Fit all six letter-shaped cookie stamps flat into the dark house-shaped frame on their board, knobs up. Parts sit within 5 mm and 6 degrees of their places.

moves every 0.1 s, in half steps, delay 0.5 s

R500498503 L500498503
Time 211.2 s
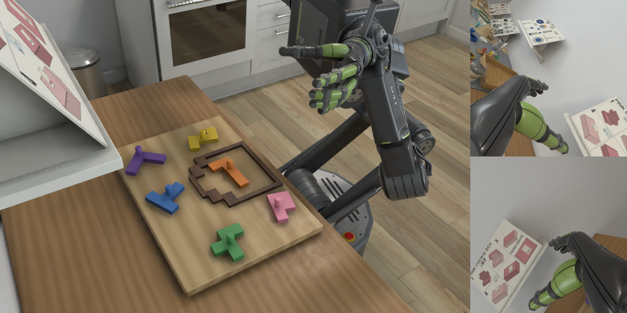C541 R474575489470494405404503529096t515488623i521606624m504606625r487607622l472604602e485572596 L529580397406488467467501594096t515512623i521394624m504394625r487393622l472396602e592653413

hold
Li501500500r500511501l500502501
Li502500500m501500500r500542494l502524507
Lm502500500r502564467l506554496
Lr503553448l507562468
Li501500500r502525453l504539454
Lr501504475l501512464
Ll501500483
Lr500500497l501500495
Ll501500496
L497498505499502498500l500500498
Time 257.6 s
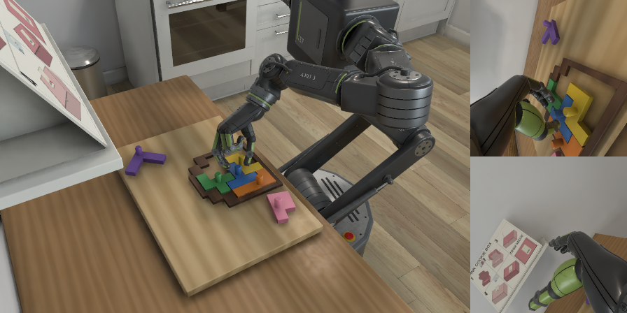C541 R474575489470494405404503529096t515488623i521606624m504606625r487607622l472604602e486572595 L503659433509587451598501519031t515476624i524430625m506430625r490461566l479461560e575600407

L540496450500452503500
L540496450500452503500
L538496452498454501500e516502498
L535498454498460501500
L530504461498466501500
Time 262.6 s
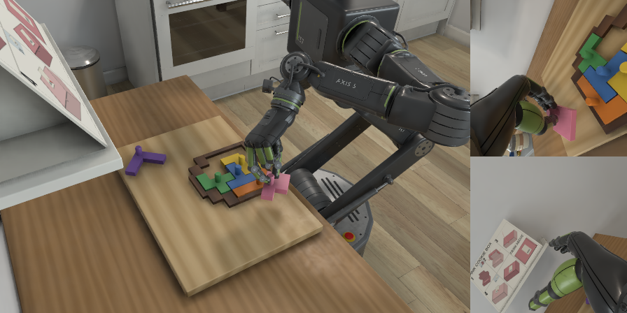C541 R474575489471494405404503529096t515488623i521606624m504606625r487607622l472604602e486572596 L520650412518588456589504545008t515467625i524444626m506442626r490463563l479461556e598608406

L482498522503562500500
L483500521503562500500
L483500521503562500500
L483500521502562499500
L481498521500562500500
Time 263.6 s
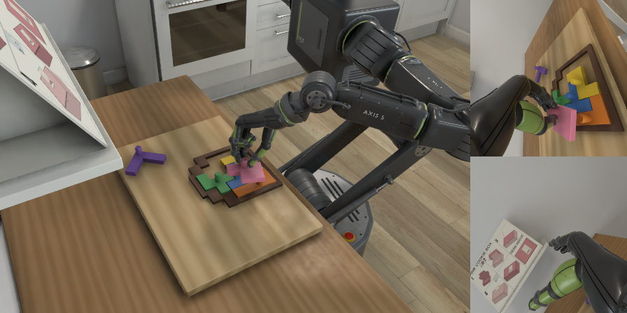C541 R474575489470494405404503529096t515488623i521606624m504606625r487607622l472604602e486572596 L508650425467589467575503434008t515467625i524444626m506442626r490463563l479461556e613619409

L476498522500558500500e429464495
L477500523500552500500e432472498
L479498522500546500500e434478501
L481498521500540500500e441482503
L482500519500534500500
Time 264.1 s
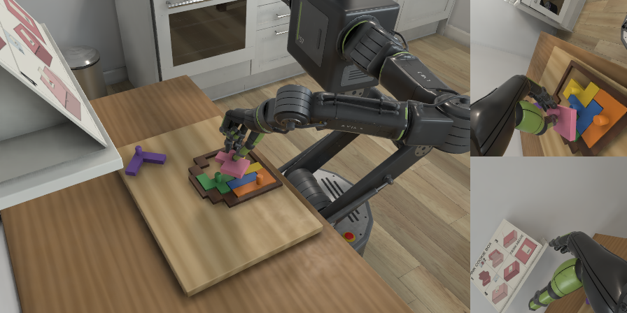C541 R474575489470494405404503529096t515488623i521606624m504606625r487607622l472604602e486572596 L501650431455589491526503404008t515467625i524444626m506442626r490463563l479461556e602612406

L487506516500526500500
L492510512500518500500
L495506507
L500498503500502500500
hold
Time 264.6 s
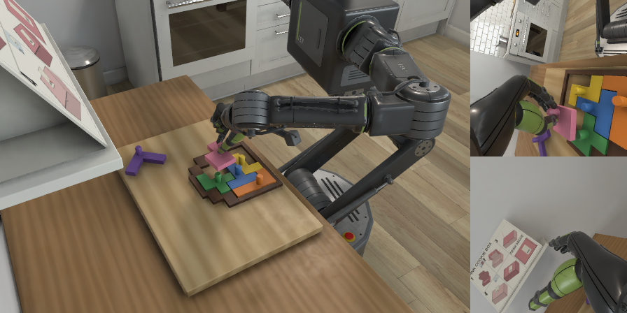C541 R474575489470494405404503529096t515488623i521606624m504606625r487607622l472604602e486572596 L495650437455589512481504402008t515467625i524444626m506442626r490463563l479461556e583604406

hold
L501504504494500502500
L502510506492500503500
L501516504495500504500
L502520503
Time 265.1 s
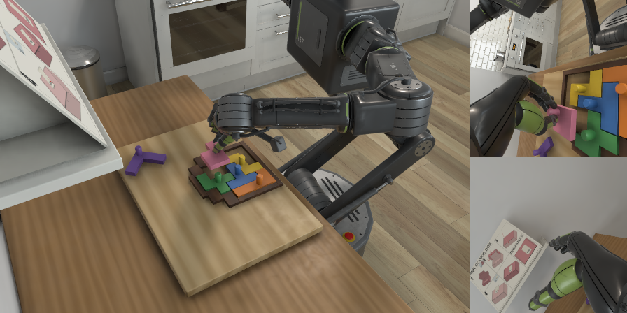C541 R474575489470494405404503529096t515488623i521606624m504606625r487607622l472604602e486572596 L493652439457589517470504405008t515467625i524444626m506442626r490463563l479461556e576604407

L501520502
L501518502
L502514503
L502510503
L500508503
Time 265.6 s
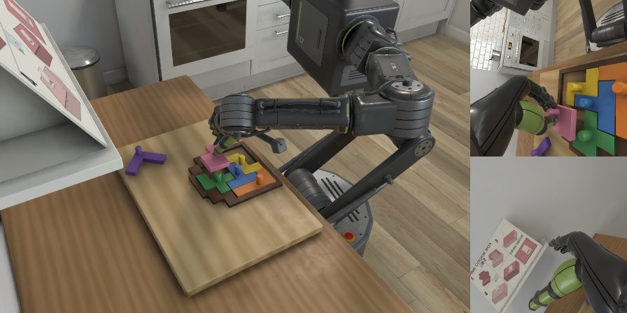C541 R474575489470494405404503529096t515488623i521606624m504606625r487607622l472604602e486572596 L493656439455588514470500405008t515467625i524444626m506442626r490463563l479461556e577604406

L500508503
L501506502
L501506502
L500504503500498500500
L500502503
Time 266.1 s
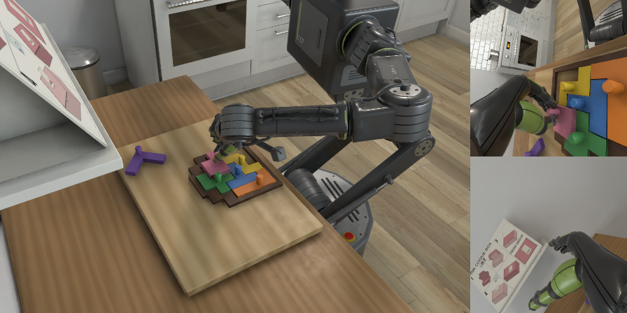C541 R474575489470494405404503529096t515488623i521606624m504606625r487607622l472604602e486572596 L493660439455588514470500405008t515467625i524444626m506442626r490463563l479461556e577606406

hold
hold
Lt500494498i500502499m500504498r500501501
Lt500498500i500501500m500501500r500501500
L502496503t500501500i500499500m500499500r500500499
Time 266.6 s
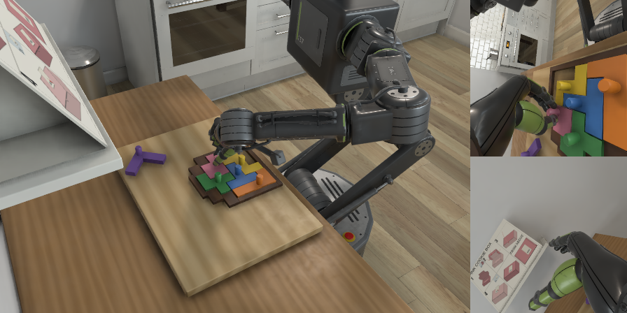C541 R474575489470494405404503529096t515488623i521606624m504606625r487607622l472604602e486572596 L493663439455588514471500404008t515467625i524444626m506442626r490463563l479461556e576607406

Lt500503500i500497500m500497500r500499499
Lt500505500i500494500m500495500
Lt500512499i500485499m500487499r500499501l500500501
Lt500508500i500488500m500490500r500498502l500500502
Lt500504500i500492500m500494500
Lr499498502l500500502
Lt500499500
Ll500500501
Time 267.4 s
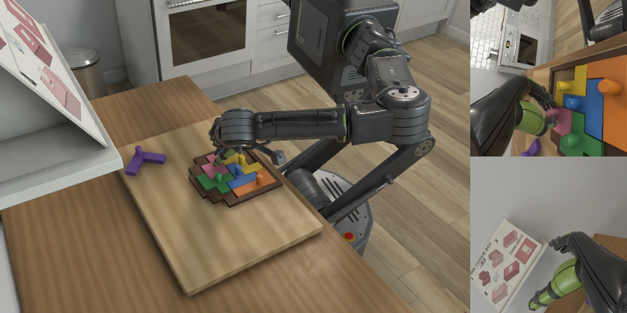C541 R474575489470494405404503529096t515488623i521606624m504606625r487607622l472604602e486572596 L493663439455588514471500404014t515470625i524442625m506439626r491463563l479461556e577607406

Lr500499501
L501494502
L500476503
L497456502500496500500
L487450506500488500500
L472456510500478500500
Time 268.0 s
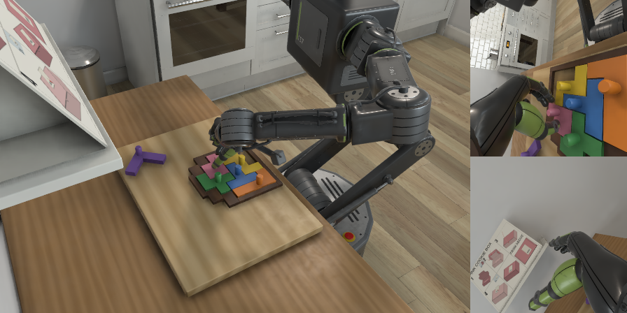C541 R474575489470494405404503529096t515488623i521606624m504606625r487607622l472604602e486572596 L493663439455588514471500404032t515477625i524430625m506430626r490461566l479461559e577607406

L453472515500468500500
L441490516501460502500
L432496518500454503500
L428498519500448503500
L422498521501442504500e458464518
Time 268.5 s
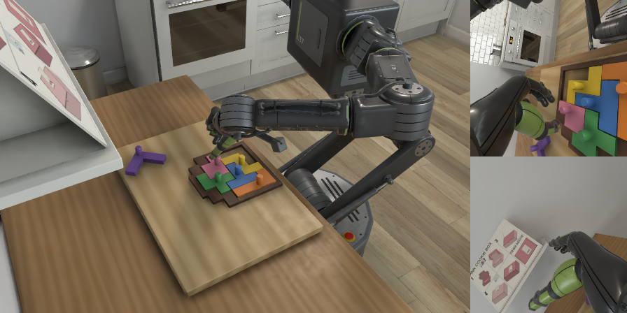C541 R474575489470494405404503529096t515488623i521606624m504606625r487607622l472604602e486572596 L491654440454588511477500403032t515477625i524430625m506430626r490460566l479461559e577606406

L419498521501438504500e452450526
L422496521500442503500e444452532
L427498520498448504500e440458537
L431498516499454506500e440464540
L437500514499460506500e441472542
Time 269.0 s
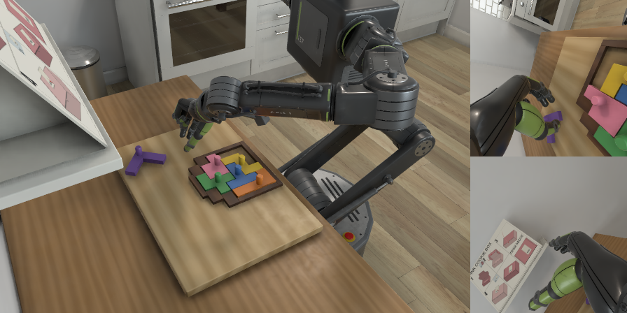C541 R474575489470494405404503529096t515488623i521606624m504606625r487607622l472604602e486572596 L472652443454588492520502402032t515477625i524430625m506430626r490460566l479461559e570602408

L446510512500466503500e442486539
L456518512500474503500e451498531
L475512507e471502518
L494504502498496501500e489502506
L502498499
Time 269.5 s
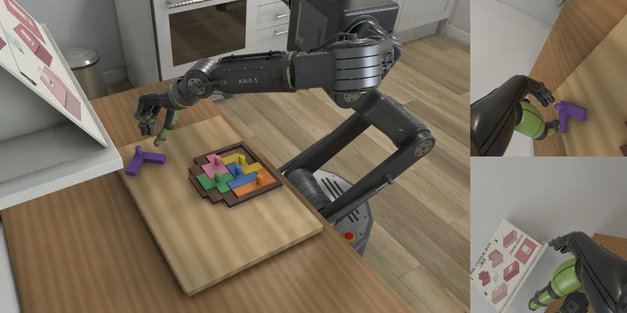C541 R474575489470494405404503529096t515488623i521606624m504606625r487607622l472604602e486572595 L452652447461588471564503424032t515477625i524430625m506430626r490460566l479461559e554590417

hold
L501500502t500494500i500505500m500506500
L501516502e496518495
L502532503i500505500m500506500e494534489
L504534502t500495500i500505500m500506500e496536488
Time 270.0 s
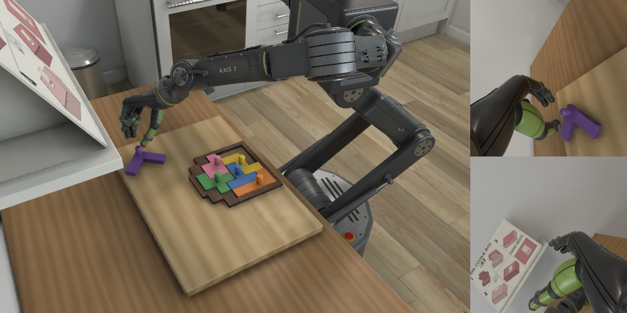C541 R474575489470494405404503529096t515488623i521606624m504606625r487607622l472604602e486572595 L444655449465587465576504435032t515477625i524430625m506430626r490460566l479461559e544588424

L501526502t500496500i500505500m500506500e497534490
L501514502t500496500i500505500m500506500e499522493
L501502502t500495500i500506500m500506500e499506498
Lt500497500i500506500m500501499e500500500
Lt500500499i500506500
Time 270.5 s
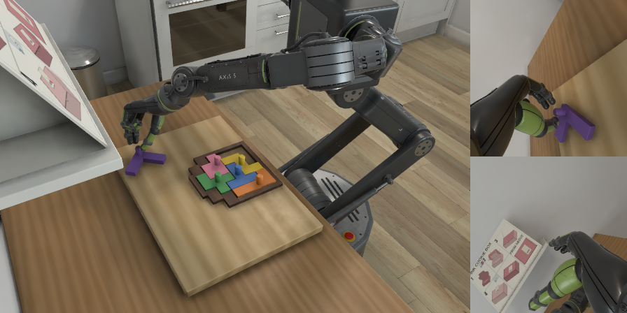C541 R474575489470494405404503529096t515488623i521606624m504606625r487607622l472604602e486572595 L444660449465587465576504435020t515471625i524435625m506436626r490460566l479461559e544592423

Lt500500499i500506500
Lt500494499i499502499m500504499
Lt501488497i499502498m500506498r500499498l500500498
Lr500500497
Ll501500497
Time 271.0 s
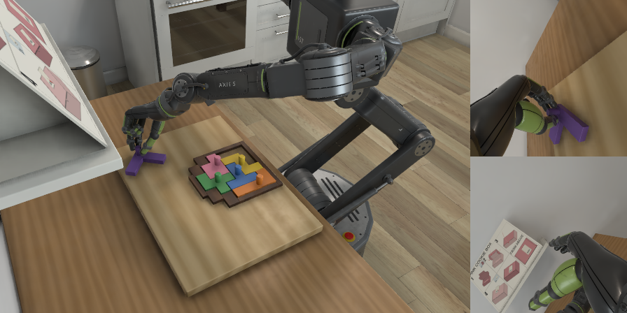C541 R474575489470494405404503529096t515488623i521606624m504606625r487607622l472604602e486572595 L444663449465587465576504435010t515467625i524443626m506441626r490460566l479461559e543596421

Li499503499r500500497
Lt500491498m499506498r500502499l501499498
Lm499505498
Lr500502499
Lr500502500
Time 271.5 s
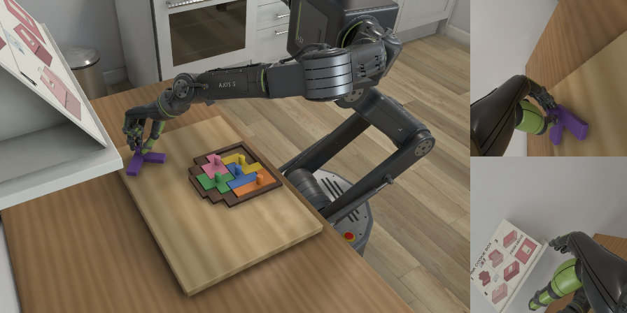C541 R474575489470494405404503529096t515488623i521606624m504606625r487607622l472604602e486572595 L444663449465587465576504435008t515466625i524444625m507441626r490460564l479461558e543597421

hold
Lm500505498
hold
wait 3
L501478502
L502456503500502500500
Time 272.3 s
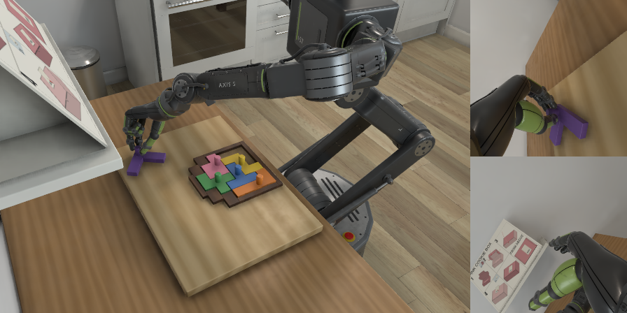C541 R474575489470494405404503529096t515488623i521606624m504606625r487607622l472604602e486572595 L444663449465587465576504435008t515466625i524444625m506441626r490463563l479460555e543597421

L512442503500508500500
L525442503500516500500
L549458504500524500500
L577480507500530500500
L593492508500536500500
L599496508502542499500e577536462
L601500509500548497500e581538466
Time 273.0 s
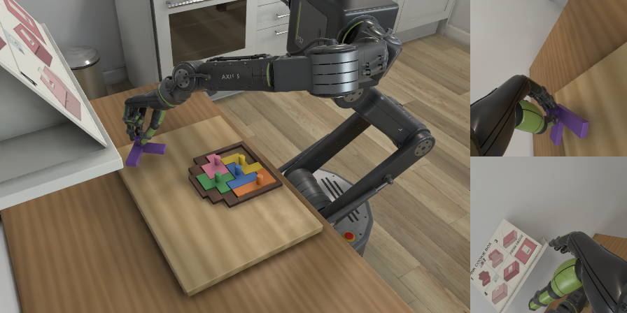C541 R474575489470494405404503529096t515488623i521606624m504606625r487607622l472604602e486572595 L446654449464587467573504431008t515466625i524444625m506441626r490463563l479460555e546594420

L600500510500548497500e574538474
L597500510500548497500e569536481
L596498508502546499500e564532487
L590498507502540499500e562526491
L582498506500534497500e555520495
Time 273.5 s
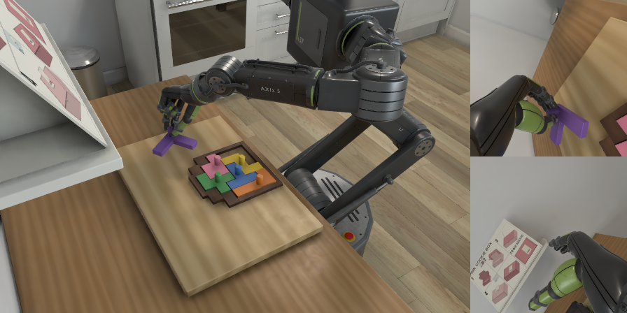C541 R474575489471494405404503529096t515488623i521606624m504606625r487607622l472604602e486572596 L468650451454587480546504411008t515466625i524444625m506441626r490463563l479460555e565599410

L570500508499528498500e544518498
L560502508499522498500e538512500
L546508507500514497500
L534514504500510497500
L517510502
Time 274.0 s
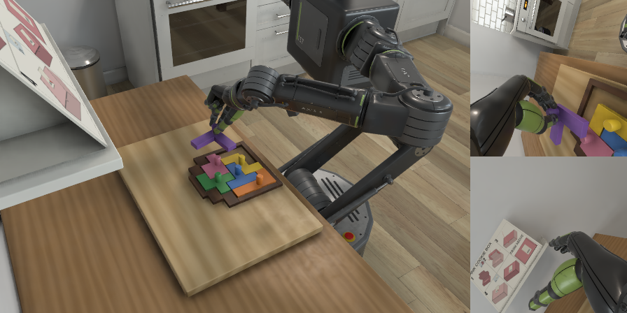C541 R474575489471494405404503529096t515488623i521606624m504606625r487607622l472604602e486572596 L494650453450586500506504400008t515466625i524444625m506441626r490463563l479460555e585608405

hold
hold
hold
hold
L500504503496502501500
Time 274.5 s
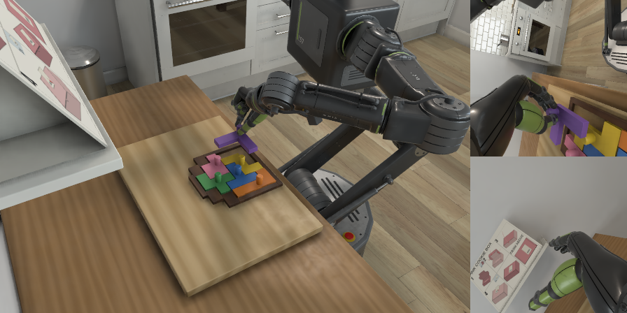C541 R474575489471494405404503529096t515488623i521606624m504606625r487607622l472604602e486572596 L507652455451587508490503401008t515466625i524444625m506441626r490463563l479460555e595612405

L500512503491502502500
L500520503
L501524502498500501500
L502522503
L502518503
L501514502
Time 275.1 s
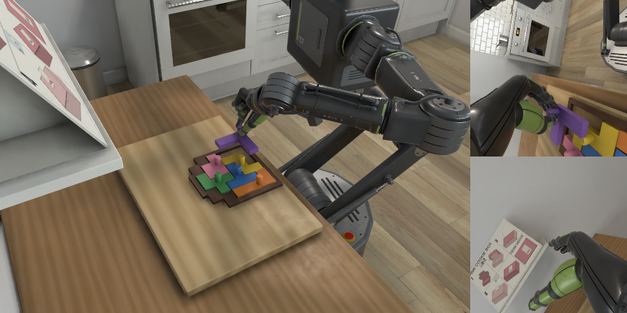C541 R474575489470494405404503529096t515488623i521606624m504606625r487607622l472604602e486572596 L507653455451587507489502401008t515466625i524444625m506441626r490463563l479460555e594612405

L501512502
L501510502
L500508503
L500508503
L501506502
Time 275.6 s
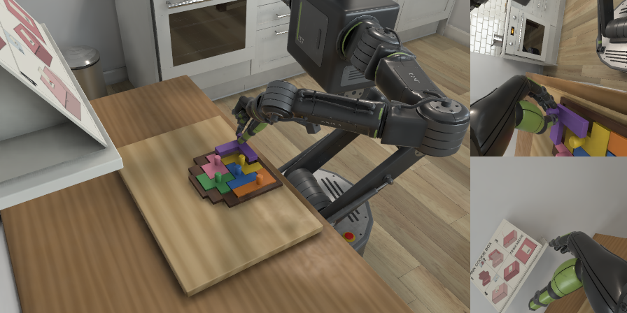C541 R474575489470494405404503529096t515488623i521606624m504606625r487607622l472604602e486572596 L507659455450587505489499401008t515466625i524444625m506441626r490463563l479460555e594613405

L502504503
L502502503
L501500502
hold
hold
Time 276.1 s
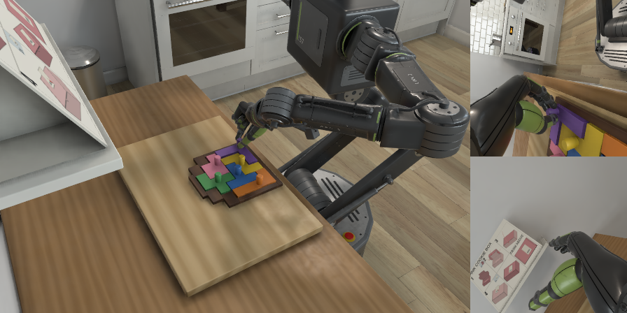C541 R474575489470494405404503529096t515488623i521606624m504606625r487607622l472604602e486572596 L507663455450587505489499401008t515466625i524444625m506441626r490463563l479460555e594614405

Lt500496499i500502499m500503499
Lt501500500i500500501m500501500
L500498503t500502500i500498500m500498500
Lt500504500i500495500m500496500
Lt500510499i501488499m500489499r500499501l500500501
Lt500510499i500487500m500489499l500500502
Lt500507499i500491500m500493499r500498501l500501503
Lt500502500m500498500
hold
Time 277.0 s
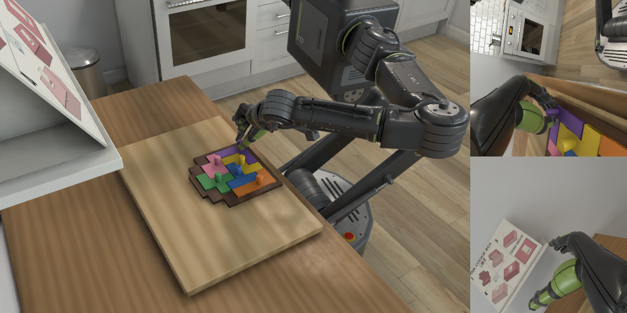C541 R474575489470494405404503529096t515488623i521606624m504606625r487607622l472604602e486572596 L507663455450587505489499401010t515467625i524444626m506440626r490463563l479460555e594614405

Lr500499501l500500501
Ll500500501
hold
L501486502r500499501
L501468502
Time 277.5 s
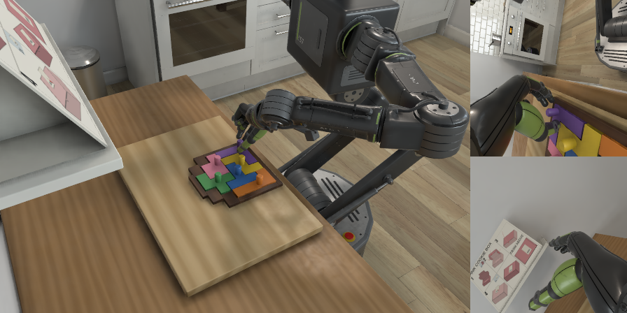C541 R474575489470494405404503529096t515488623i521606624m504606625r487607622l472604602e486572596 L507664455450587505489499401032t515477624i524430625m506430625r490462564l479461558e594614405

L504452499500496500500
L513440494500488500500
L526434484498480501500
L540438473498472501500
L549442469500470500500
L551446467499468498500
L546448468499470498500
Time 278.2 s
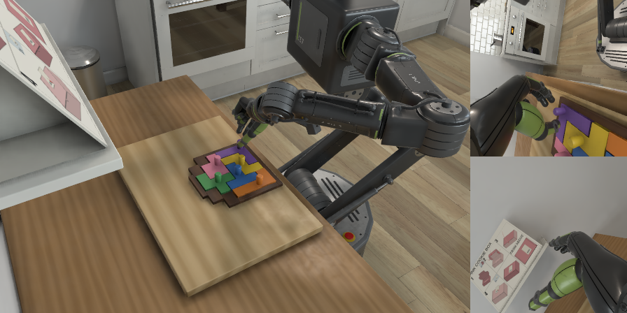C541 R474575489470494405404503529096t515488623i521606624m504606625r487607622l472604602e486572596 L507658454450587504490499400032t515477624i524430625m506430625r491460566l479461559e595613405

L540454470500474500500
L537460476500480500500
L532464479499486498500
L522474485499490498500e512514506
L509488493e504512502
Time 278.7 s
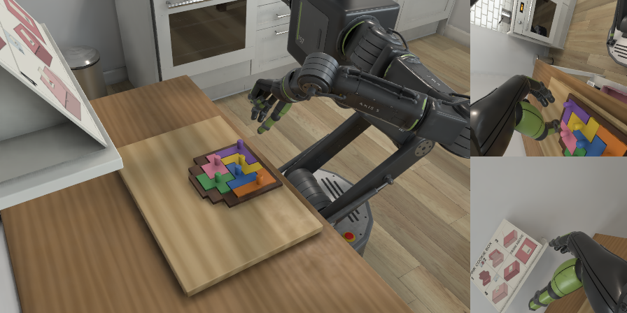C541 R474575489471494405404503529096t515488623i521606624m504606625r487607622l472604602e486572596 L518641446451586491516499401031t515477624i524430625m506430625r491460566l479461559e612617408

hold
hold
hold
hold
hold
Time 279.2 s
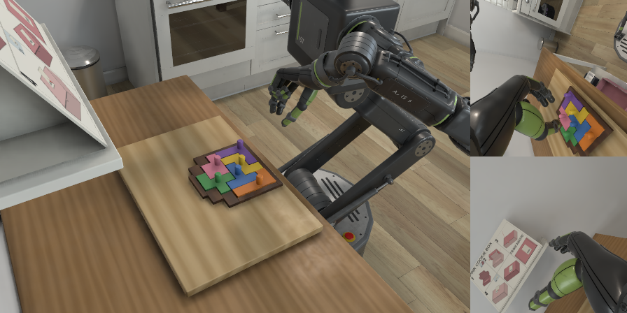C541 R474575489471494405404503529096t515488623i521606624m504606625r487607622l472604602e486572596 L528631439453586482533499406031t515477624i524430625m506430625r491460566l479461559e620622412

L497500502
hold
hold
hold
hold
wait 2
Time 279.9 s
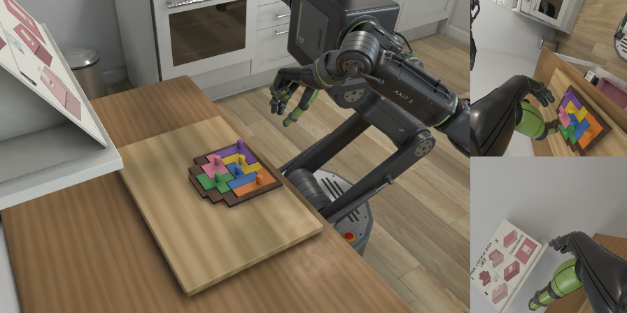C541 R474575489470494405404503529096t515488623i521606624m504606625r487607622l472604602e486572596 L528631439453587482533498406031t515477624i524430625m506430625r491460566l479461559e620622412

hold
hold
hold
hold
hold
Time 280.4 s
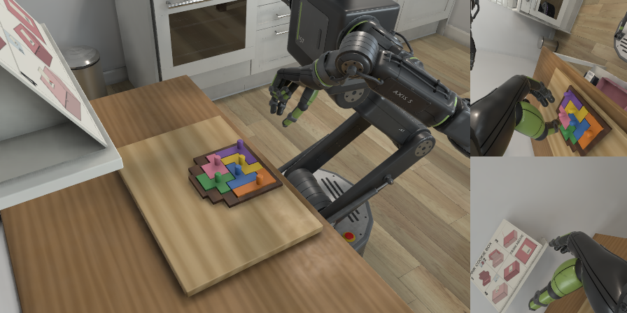C541 R474575489470494405404503529096t515488623i521606624m504606625r487607622l472604602e486572596 L528631439453587482533498406031t515477624i524430625m506430625r491460566l479461559e620622412

hold
hold
hold
hold
hold
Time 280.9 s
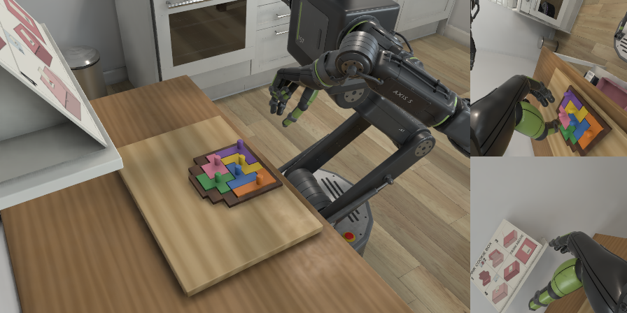C541 R474575489470494405404503529096t515488623i521606624m504606625r487607622l472604602e486572596 L528631439453587482533498406031t515477624i524430625m506430625r491460566l479461559e620622412

done
